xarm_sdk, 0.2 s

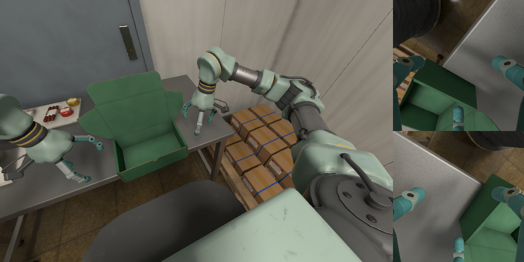R 476 -214 109, 0 21 -98, -2 98 21, 104, tips 0 -59 146, 52 30 146, -52 30 147. L 457 200 116, 2 -19 -98, 41 90 -16, 104, tips 0 60 147, 53 -30 147, -52 -30 146. Base. Camera 97 -33 527, 60 -28 -75, -42 -91 0
right.set_servo_cartesian([476.3, -214.4, 109.1, 168.1, 0.1, -178.7])
right.set_gripper_position(620)
right.move_thumb(0.0, -59.4, 146.4)
right.move_index(51.7, 29.7, 146.5)
right.move_middle(-52.3, 30.2, 146.8)
left.set_servo_cartesian([456.6, 199.9, 115.8, -170.6, 5.4, 156.4])
left.set_gripper_position(624)
left.move_thumb(0.0, 60.0, 146.6)
left.move_index(52.5, -30.3, 147.0)
left.move_middle(-52.0, -29.8, 146.3)
base.move(0.0, 0.0, 0.0)

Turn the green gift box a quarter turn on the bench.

right.set_servo_cartesian([476.3, -214.2, 108.7, 168.2, 0.1, -178.7])
right.set_gripper_position(616)
right.move_thumb(0.0, -59.5, 146.3)
right.move_index(50.9, 29.1, 146.4)
right.move_middle(-52.1, 30.2, 146.8)
left.set_servo_cartesian([465.2, 206.1, 109.1, -167.8, 0.1, 181.3])
left.set_gripper_position(623)
left.move_index(52.5, -29.9, 147.2)
left.move_middle(-52.3, -30.2, 146.6)
base.move(-0.1, 0.0, 0.0)
